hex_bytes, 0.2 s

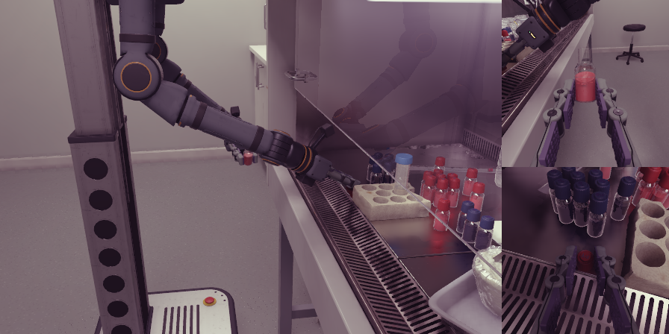R 233 422 968, 80 50 33, 38 0 -92, 21. L -16 401 1089, 23 12 -97, -97 5 -23, 25. Camera 1249, -1 37 93, 100 2 0

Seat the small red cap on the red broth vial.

7797936538BB809810E1C800800800800800800DDD
